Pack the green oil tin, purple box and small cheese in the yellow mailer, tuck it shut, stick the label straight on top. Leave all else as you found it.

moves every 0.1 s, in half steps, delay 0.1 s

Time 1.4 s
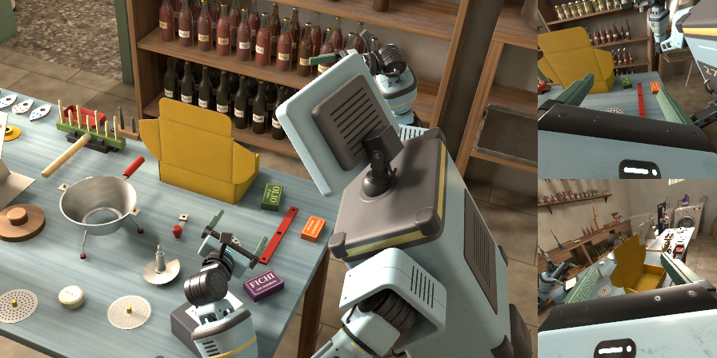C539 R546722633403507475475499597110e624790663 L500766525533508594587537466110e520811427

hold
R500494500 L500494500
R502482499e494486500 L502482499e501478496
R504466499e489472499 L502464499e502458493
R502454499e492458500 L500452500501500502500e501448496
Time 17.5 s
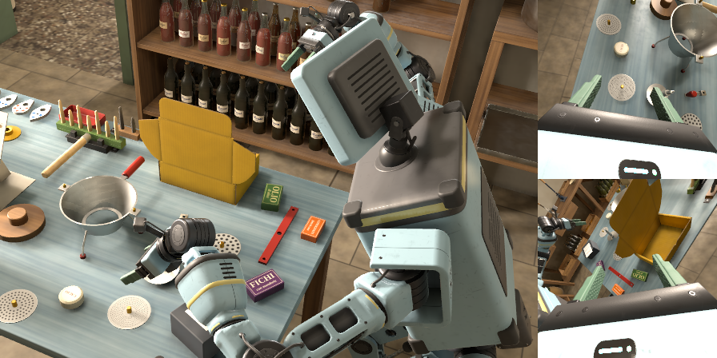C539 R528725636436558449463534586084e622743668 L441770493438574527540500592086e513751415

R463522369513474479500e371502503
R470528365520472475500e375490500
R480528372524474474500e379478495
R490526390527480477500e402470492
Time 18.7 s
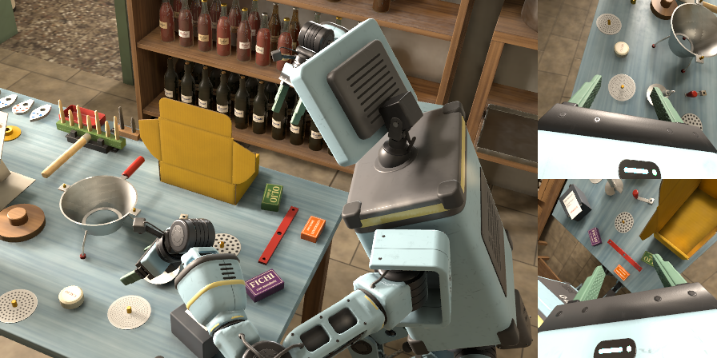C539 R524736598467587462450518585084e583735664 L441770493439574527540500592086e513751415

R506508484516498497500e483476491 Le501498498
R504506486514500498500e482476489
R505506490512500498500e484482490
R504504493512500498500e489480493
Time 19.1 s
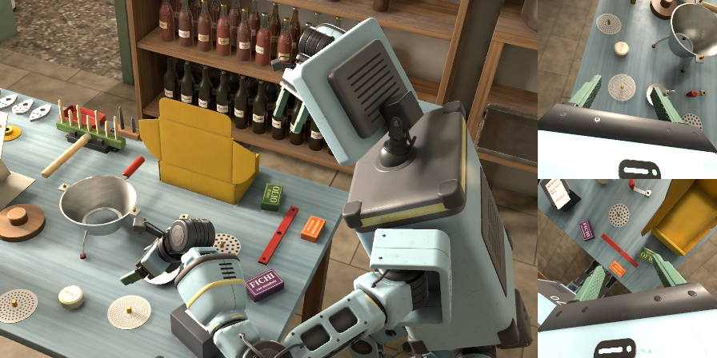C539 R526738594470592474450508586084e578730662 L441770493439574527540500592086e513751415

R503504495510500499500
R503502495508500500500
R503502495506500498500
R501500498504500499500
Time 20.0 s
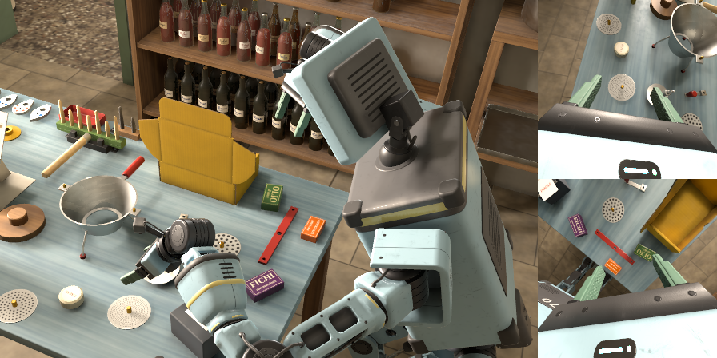C539 R527739592471594483450500587084e575726660 L441770493438574527540500592086e513751415

R497518478e493496496
R494534460499498502500
R493546444
R493560429
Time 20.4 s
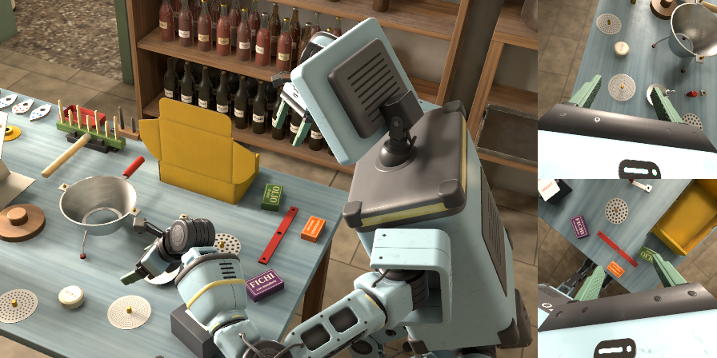C539 R526745586470594483449500586084e573726659 L441770493438574527540500592086e513751415

R490568419499498502500
R489570416499496502500
R492570417
R492570417499498502500
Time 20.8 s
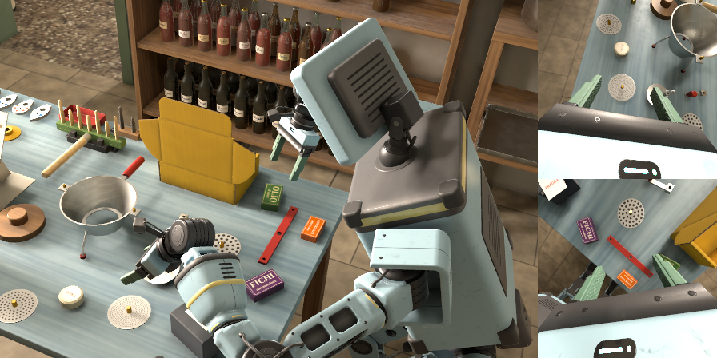C539 R524759568470594482448500585084e560730651 L441770493438574527540500592086e513751415

R489570416497496503500e440524445
R489570416497496503500
R492570417
R492570417499498502500
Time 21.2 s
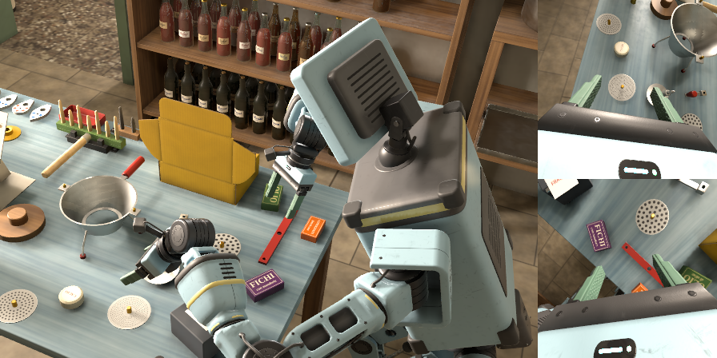C539 R522775550469593480446500584084e546736639 L441770493439574527540500592086e513751415

R489570416499498502500
R489570416499498502500
R490568419497498503500
R493562427497496503500e475532437
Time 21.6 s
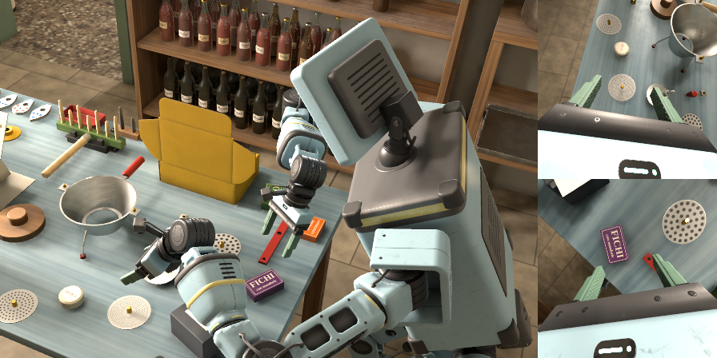C539 R520791531468592478445500583084e535745622 L441770493439574527540500592086e513751415

R492554438e480526441
R493536456501500502500e487522458
R496522474501500502500
R498510488
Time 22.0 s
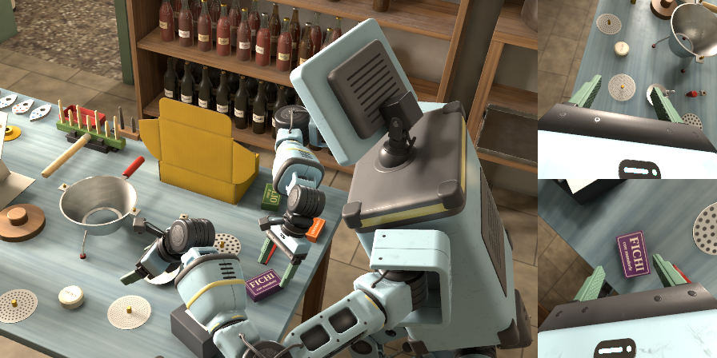C539 R519801519467592477444500583084e531751609 L441770493438574527540500592086e513751415

hold
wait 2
R495506504
R491512505
R485522507
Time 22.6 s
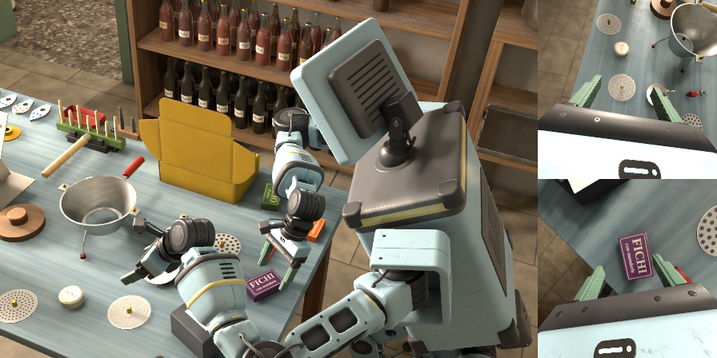C539 R519802518466591477443500582084e531753608 L441770493438574527540500592086e513751415

R483530507
R485534505
R487534500
R491532498
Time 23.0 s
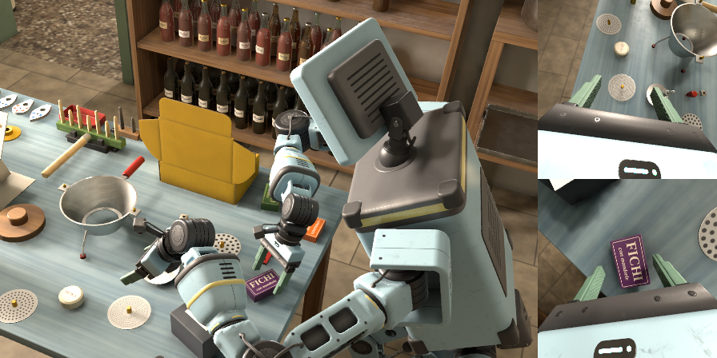C539 R515808519466591477443500582084e532756609 L441770493439574527540500592086e513751415

R494528495498500501493
R497522497
R497514497
R498508499
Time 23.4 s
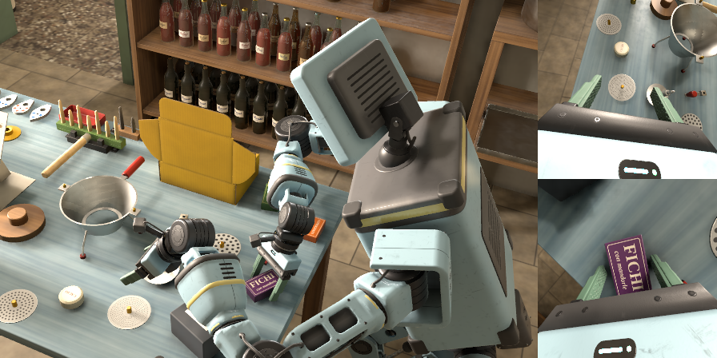C539 R514814519467591477444500583077e532760609 L441770493438574527540500592086e513751415

R498508499500498500474
hold
hold
hold
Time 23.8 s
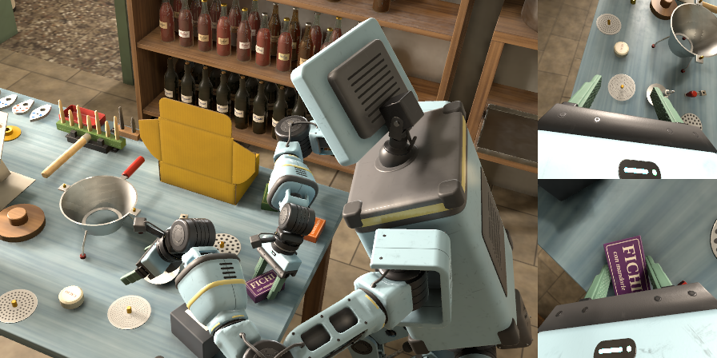C539 R514814518466591477443500582055e532760608 L442770493438574527540500592086e513751415

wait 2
R498500501499500498505
R498490501
R499468502
R502448508e495462510
R510434520500498500500
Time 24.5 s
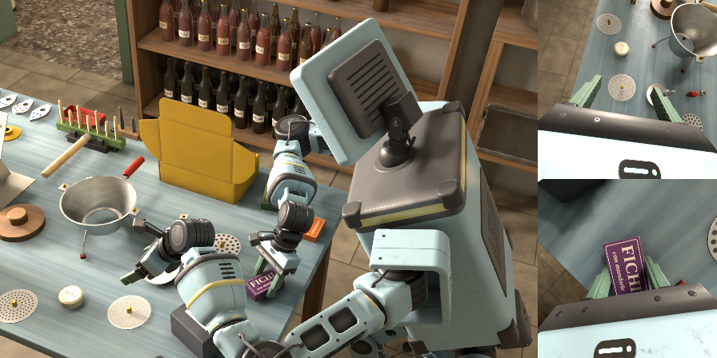C539 R513811519467591476443500582055e532758609 L441770493439574527540500592086e513751415

R517426535502496499500
R524420551501492498500
R530420564501490498500
R533418569501490498500
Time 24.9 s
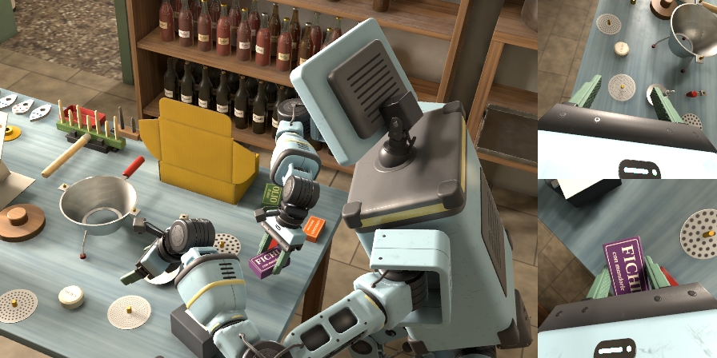C539 R516798524467592476441500581055e533748616 L441770493438574527540500592086e513751415

R534418571501490498500
R535418573501490498500e545450572
R535418575503490497500e551450572
R533418576503490497500e558452566
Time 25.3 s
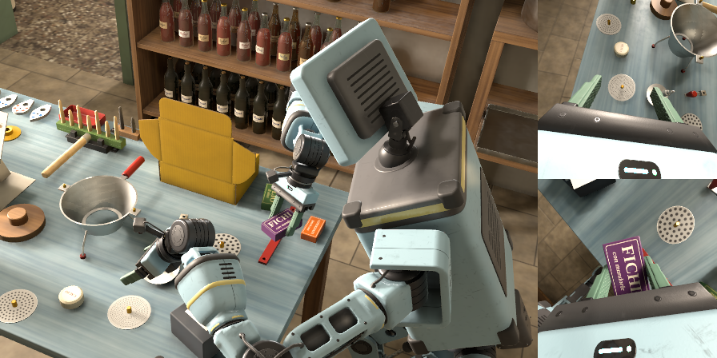C539 R524778542471592474434500576055e541738632 L441770493439574527540500592086e513751415

R529424577501492498500
R521442583
R511460593
R500478602
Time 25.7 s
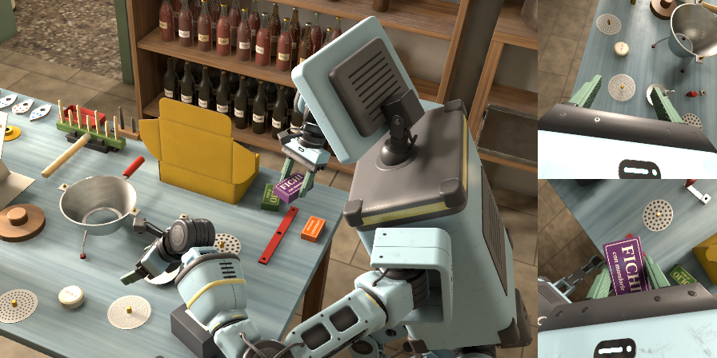C539 R530762559473593474430500572055e555731647 L441770493439574527540500592086e514750415

R491496609500504500500
R486506613499506502500
R485508615499508502500
R485508615501508502500
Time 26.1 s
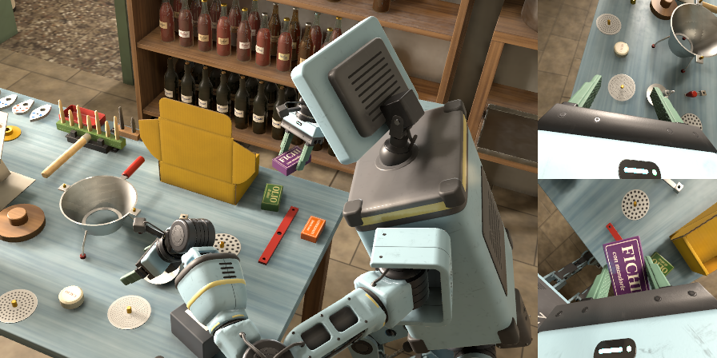C539 R529760582472592474432500573055e576735662 L441770493439574527540500592086e514750415

R482508614501508502500
R482508614499506502500
R484508613499506502500
R487508615501508502500
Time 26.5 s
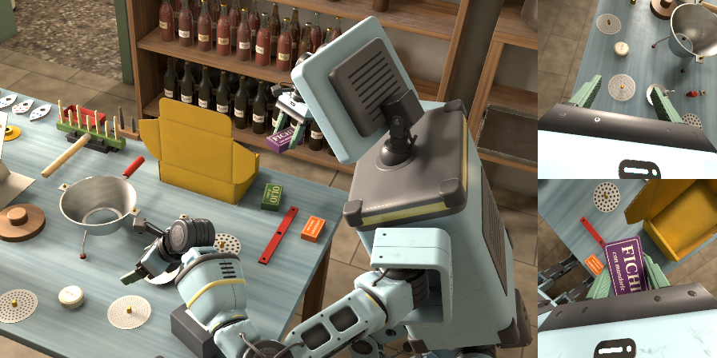C539 R525761607470592474436500577055e596739668 L441770493438574527540500592086e514750415

R484508613501508502500
R477510603501512502500
R466514590501516502500
R448524564500526500500
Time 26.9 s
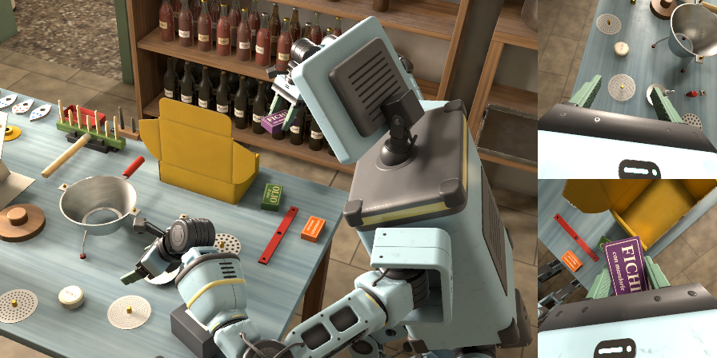C539 R520763632467591476441500581055e607740669 L441770493438574527540500592086e514750415

R428532538500536500500e458506498
R410538513500546500500e436506494
R398542495502554501500
R392544489502556499500
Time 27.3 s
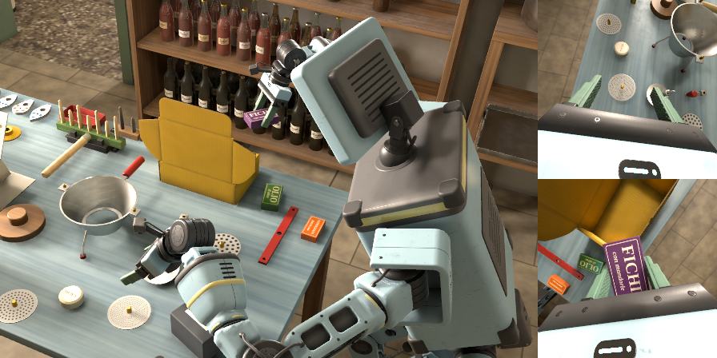C539 R506770641462591484464501593055e599741668 L441770493439574527540500592086e513751415

R393546486500556500500
R393546486501556502500
R395544486502554501500
R406540485502550499500
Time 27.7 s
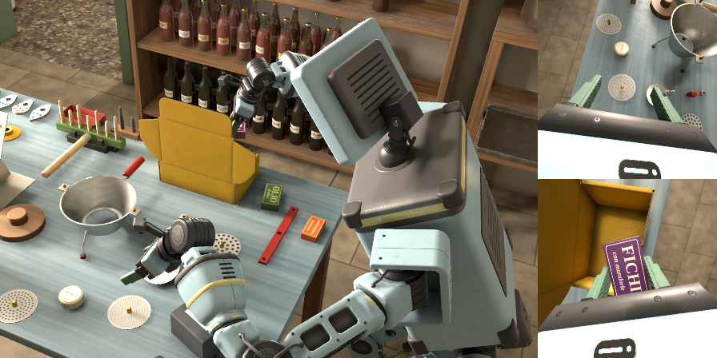C539 R483780640459591501505501600055e577745662 L441770493438574527540500592086e513751415

R421534486500542500500
R443524490501532502500
R464514492501520502500
R484504494
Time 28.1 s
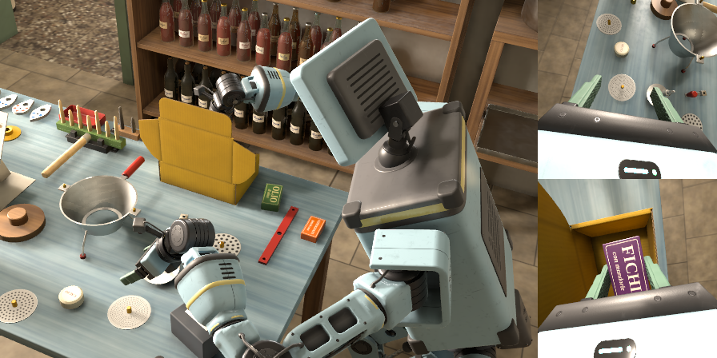C539 R466788638462592514536500593055e560748652 L441770493439574527540500592086e513751415

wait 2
R499500498
hold
R499500498
R499500498
hold
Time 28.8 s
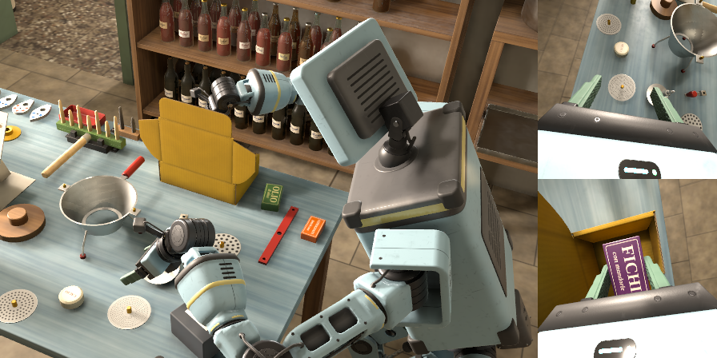C539 R463788637462591515539501592055e558748650 L441770493439574527540500592086e513751415

hold
R492502502
R485508505
R483524507
R485542507
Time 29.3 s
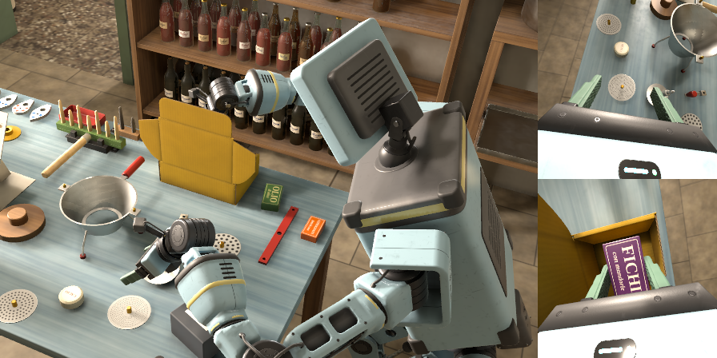C539 R462789637463591515539501592055e556749649 L441770493438574527540500592086e513751415

R493554504
R498560501
R500560500
R502556499e501516498
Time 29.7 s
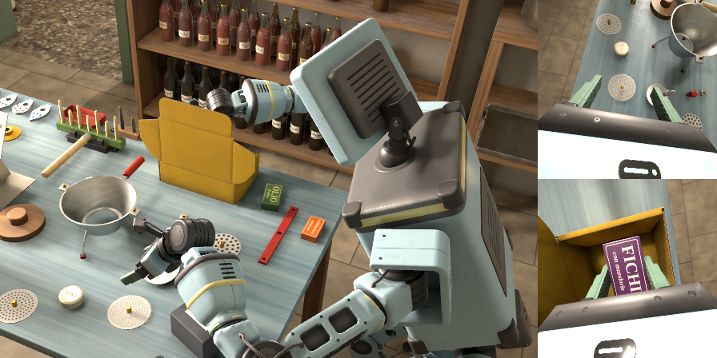C539 R460800638462591515539501592055e556753647 L441770493439574527540500592086e513751415

R502544499
R501534502
R500522500
R500512500
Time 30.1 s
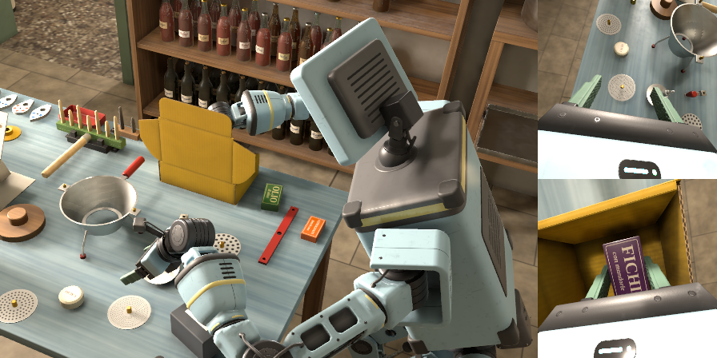C539 R460811638462591515539501592055e556757647 L441770493438574527540500592086e513751415

hold
R500502500502500499510
hold
hold
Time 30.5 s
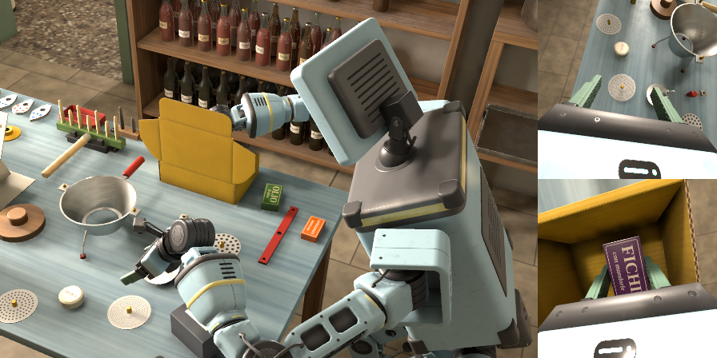C539 R460812638462591516539500592063e556758646 L441770493438574527540500592086e513751415

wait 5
R502500501
hold
hold
hold
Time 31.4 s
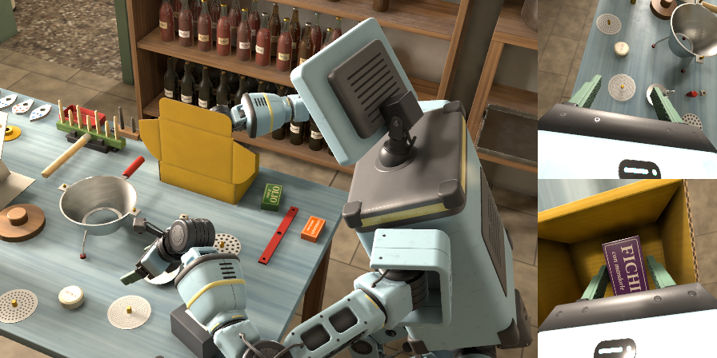C539 R460812638463591516539500592065e556758646 L441770493438574527540500592086e513751415

R500488500 L490508501500498500500
R500474500 L476520505500494500500
R498454501 L459538510499492498500
R500436500500498500500 L441552514499488498500
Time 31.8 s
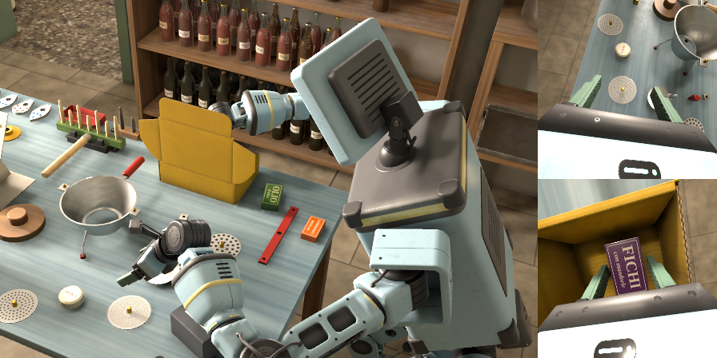C539 R460809638463591516539500592065e556756647 L438773494438574525537500593086e512752416

R511424495498494501500 L426564516499484498500
R525422486498490499503 L415572517499482498500
R545432476499482498500 L413576518499482498500
R564442464499474498500 L413574518499482498500
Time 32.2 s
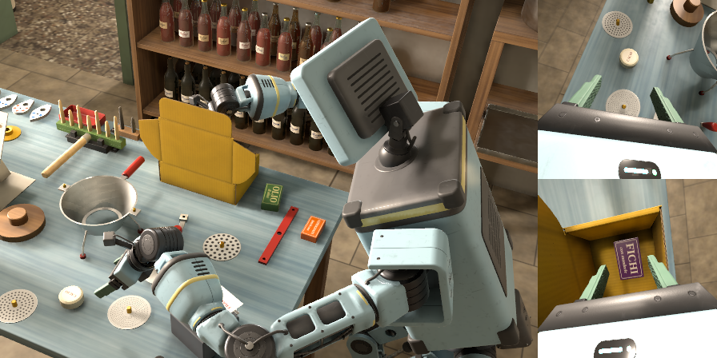C539 R464792636462591513533500594068e558750650 L421788497437576517526500596086e507757428

R582454454499468496500 L422568517500484500500
R593460449499464496503 L434558516500486500500
R598462445499462496500 L453540510500490500500
R598464445499462496500e559480530 L471524507
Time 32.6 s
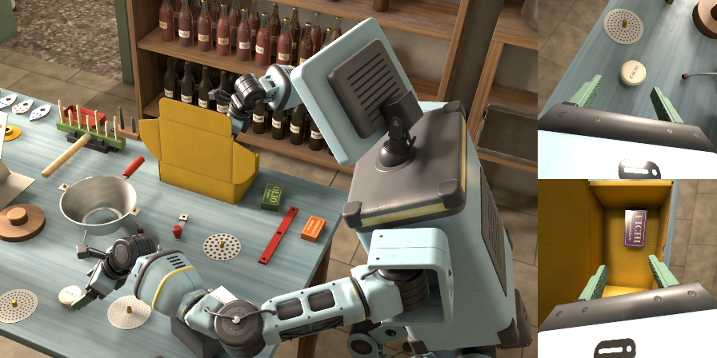C539 R483782627461592504509500600071e570747658 L405802501437577510516500599086e502761446

R596464446497462497500 L486510502500498500500
R594466444497464497505 L496502501500498500500
R576470446497470505500
R552478445496478514503
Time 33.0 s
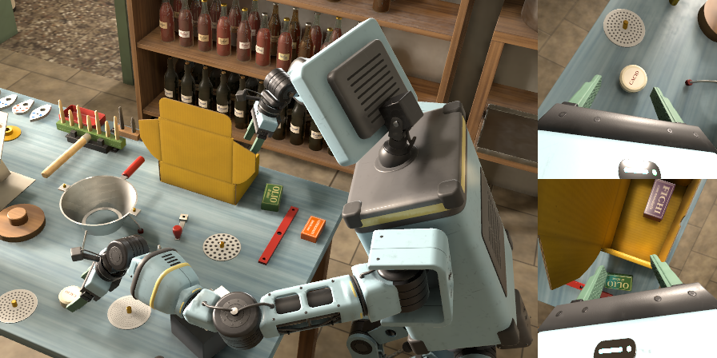C539 R503775615462592493482500598076e582743664 L402803501436577509514500599086e501762452

R522490449494488521500
R497496457495496525500
R487500471496500520500
R488502481494502516500
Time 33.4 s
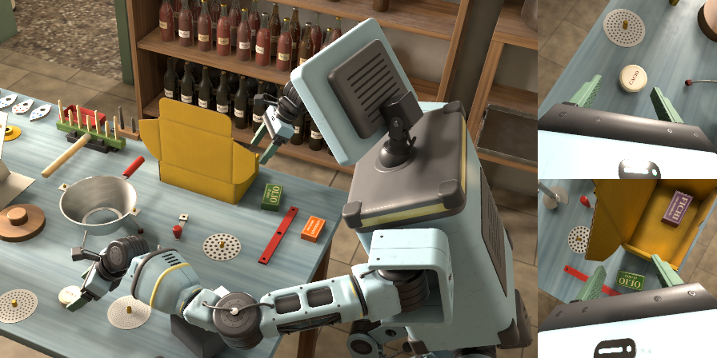C539 R507772605449585487474500597079e588744666 L402803501436576509514500599086e501762452

R493500490
hold
hold
hold
L495502506
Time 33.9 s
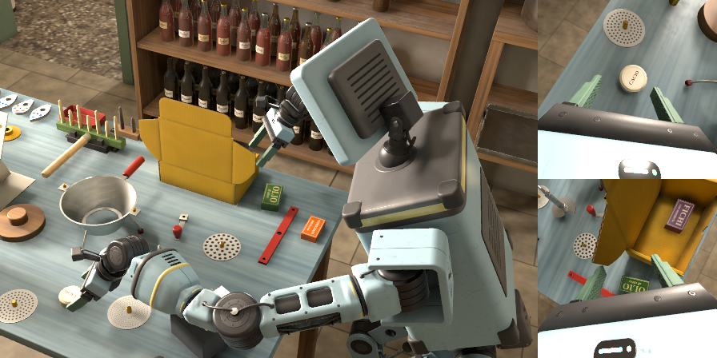C539 R506772603444582486475500597079e588745666 L402803501436576509514500599086e501762452

L491506511
L484510517
L480516518
L481524514
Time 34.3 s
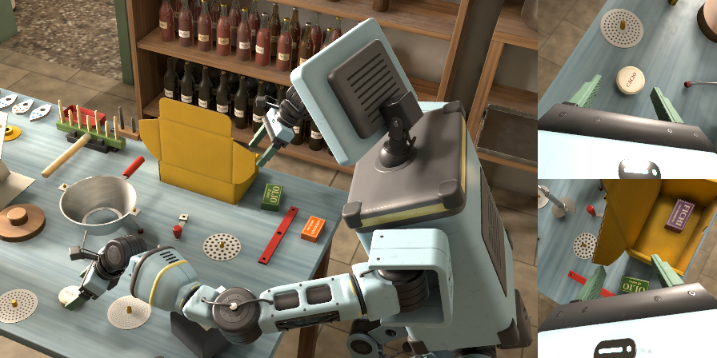C539 R506772603444582486475500597079e588745666 L400805503436576509514500599086e500761456

L483528507
L486530502
L488528502500500500493
L490522503
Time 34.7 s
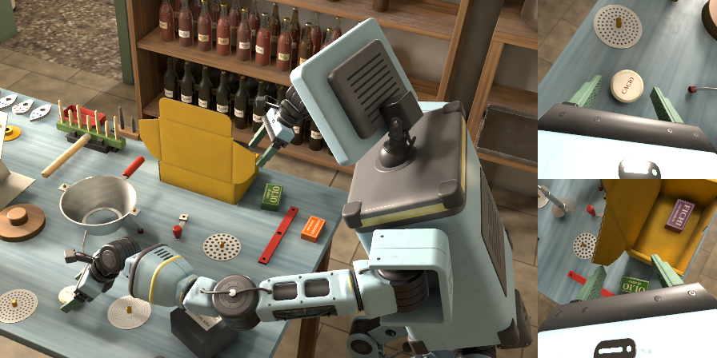C539 R506772603445582486475500597079e588745666 L397810505436576509514500599086e500762464

L494512502
hold
L500502500
L500502500500500500473
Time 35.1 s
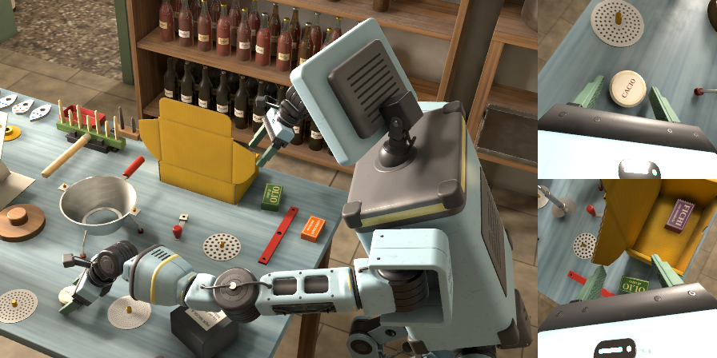C539 R506773603445582486475500597079e588745666 L395813505436576509514500599079e500762468

hold
hold
hold
hold
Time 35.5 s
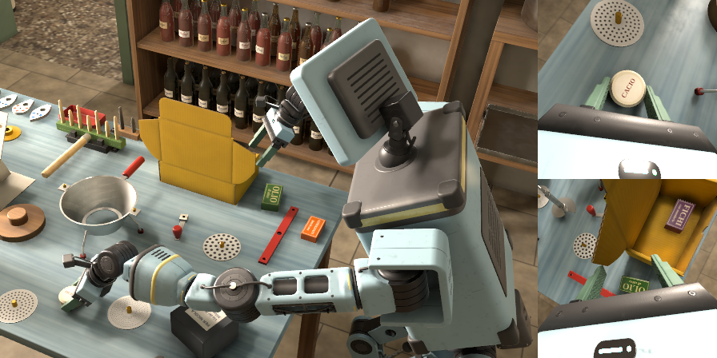C539 R506773603445582486475500597079e588745666 L395813505436576509514500599057e500762469

hold
L500492500
L500482500
L502466499
L508456498500502500500
L523450493500506500500
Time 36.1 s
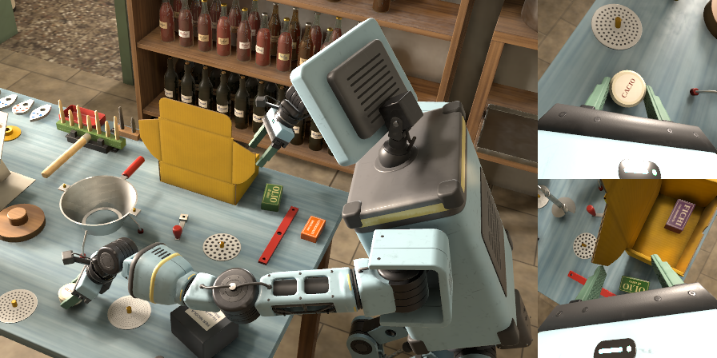C539 R506773603445582486475500597079e588745666 L395810505436576509514500599057e500761467

L541450490500510500500
L558458485500514500500
L572466482500518500500
L583470479500520500500e525498396
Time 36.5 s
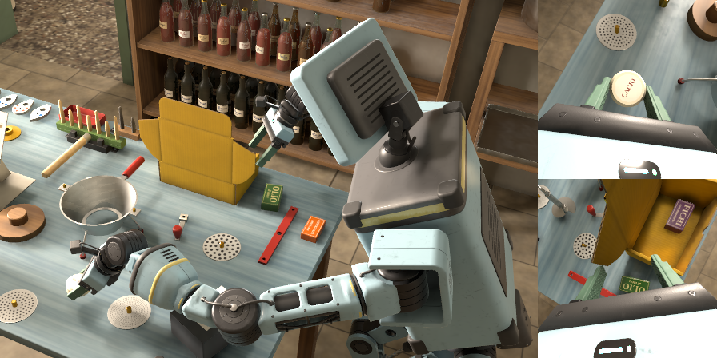C539 R506773603445582485475500597079e588745666 L404800503437576513521500598057e500760450

L594468478500522500500e531492396
L601468476500524500500
L601468476499524498500
R500500500 L599468476499524498500
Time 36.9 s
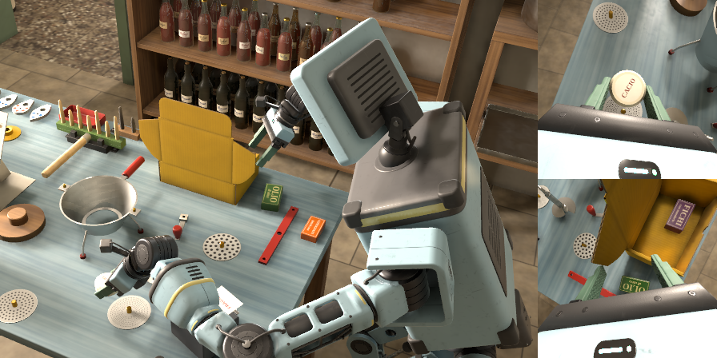C539 R506773603445582485475500597079e588745666 L421794500439576521534501594057e507760428

L602470478501524498500
L604468477502526499500
L603468475500526500500e551472428
L603468475500524500500e553466434
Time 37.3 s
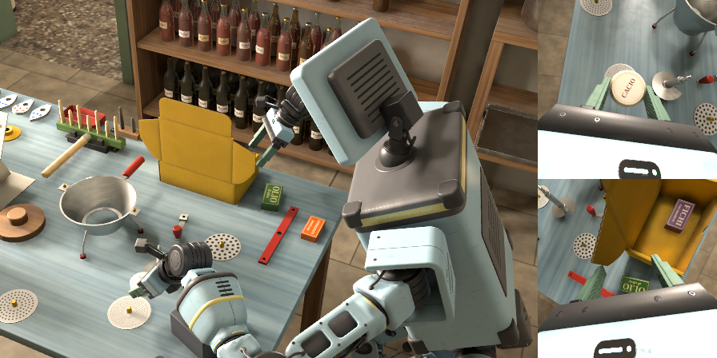C539 R506773603445582485475500597079e588745666 L446786494445576534552500585057e517757411

L604468477499524498500
L604466477499526498500
L603468475500526500500
L596470477500522500500
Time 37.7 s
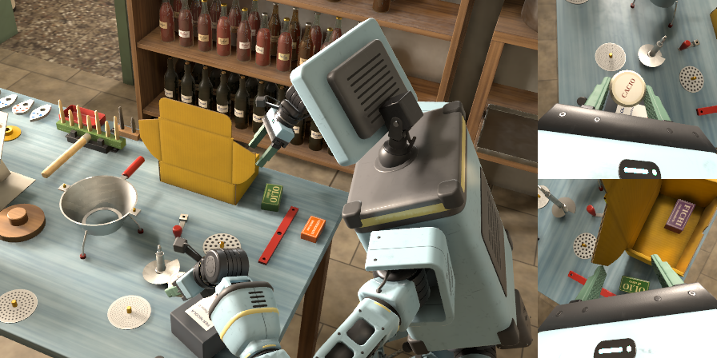C539 R506773603444582485475500597079e588745666 L469779489452576543567501575057e530750397

L584474481499520498500
L564480485499516498500
L543486489502510499500
L522494496502506499500
